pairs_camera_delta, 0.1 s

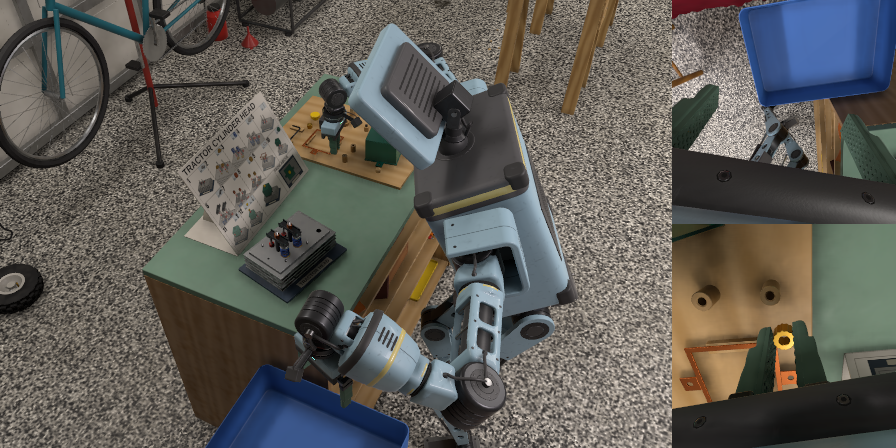R -3 -245 2147, 3 71 70, -34 67 -66, 17. L -21 310 1311, 4 71 70, -66 -51 55, 110. Base. Camera 1399, -4 -71 -70

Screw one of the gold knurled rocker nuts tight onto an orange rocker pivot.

R: position x=-16 y=-11 z=-47 rotation rx=+0.1 ry=-1.8 rz=-2.4 grip=-8 | L: position x=+0 y=+0 z=+0 | base forward=+0 left=+0 turn_left=+0.0
